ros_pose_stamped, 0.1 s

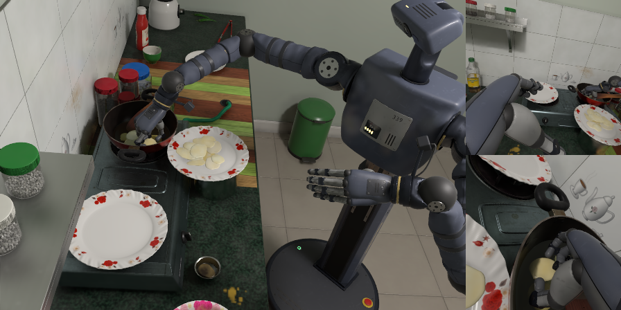R 520 -564 148, 0 0 -100, 100 0 0, 23, tips 17 20 107, 16 73 108, 6 44 67, -10 42 60, -22 40 54. L 462 36 436, -20 -77 -60, -86 43 -27, 96, tips 15 12 123, 21 -106 124, 4 -106 125, -13 -107 122, -28 -104 102. Camera 1179 304 1110, -58 -46 -67, -69 71 11
right_pose: {position: {x: 0.5200, y: -0.5638, z: 0.1476}, orientation: {x: -0.709, y: -0.706, z: 0.002, w: 0.002}}
right_gripper: {position: 0.0232}
right_thumb: {thumb_x: 0.0170, thumb_y: 0.0204, thumb_z: 0.1066}
right_index: {index_x: 0.0164, index_y: 0.0729, index_z: 0.1085}
right_middle: {middle_x: 0.0062, middle_y: 0.0443, middle_z: 0.0675}
right_ring: {ring_x: -0.0096, ring_y: 0.0416, ring_z: 0.0601}
right_little: {little_x: -0.0216, little_y: 0.0400, little_z: 0.0544}
left_pose: {position: {x: 0.4617, y: 0.0355, z: 0.4355}, orientation: {x: 0.419, y: -0.791, z: 0.331, w: 0.299}}
left_gripper: {position: 0.0960}
left_thumb: {thumb_x: 0.0150, thumb_y: 0.0120, thumb_z: 0.1231}
left_index: {index_x: 0.0211, index_y: -0.1056, index_z: 0.1242}
left_middle: {middle_x: 0.0040, middle_y: -0.1062, middle_z: 0.1253}
left_ring: {ring_x: -0.0126, ring_y: -0.1069, ring_z: 0.1215}
left_little: {little_x: -0.0281, little_y: -0.1044, little_z: 0.1022}

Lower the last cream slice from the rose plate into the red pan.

right_pose: {position: {x: 0.5202, y: -0.5639, z: 0.1494}, orientation: {x: -0.709, y: -0.706, z: 0.001, w: 0.002}}
right_gripper: {position: 0.0280}
right_thumb: {thumb_x: 0.0160, thumb_y: 0.0164, thumb_z: 0.1066}
right_index: {index_x: 0.0154, index_y: 0.0769, index_z: 0.1085}
right_middle: {middle_x: 0.0062, middle_y: 0.0443, middle_z: 0.0662}
right_ring: {ring_x: -0.0097, ring_y: 0.0416, ring_z: 0.0588}
right_little: {little_x: -0.0209, little_y: 0.0409, little_z: 0.0535}
left_pose: {position: {x: 0.4617, y: 0.0357, z: 0.4355}, orientation: {x: 0.419, y: -0.791, z: 0.332, w: 0.299}}
